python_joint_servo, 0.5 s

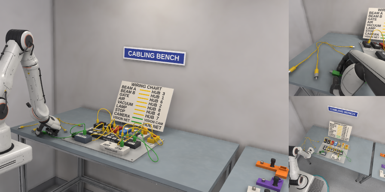R joints -16 30 136 -8 -38 61, 542 234 -2, 5 51 -86, 100 -9 0, 11, tips 25 43 154, 25 90 156, 9 61 106, -14 57 94, -30 56 85. Torso joints 573. Base. Camera -624 -1128 671, 85 48 -22, 50 -87 6
arm.servo_j([-0.280, 0.523, 2.371, -0.132, -0.670, 1.058])
arm.gripper.move(0.011)
arm.move_thumb(0.025, 0.043, 0.154)
arm.move_index(0.025, 0.090, 0.156)
arm.move_middle(0.009, 0.061, 0.106)
arm.move_ring(-0.014, 0.057, 0.094)
arm.move_little(-0.030, 0.056, 0.085)
torso.move(0.573)
base.move(0.000, 0.000, 0.000)

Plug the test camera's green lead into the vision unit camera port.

arm.servo_j([-0.282, 0.532, 2.371, -0.123, -0.678, 1.056])
arm.gripper.move(0.002)
arm.move_thumb(0.024, 0.049, 0.155)
arm.move_index(0.025, 0.083, 0.157)
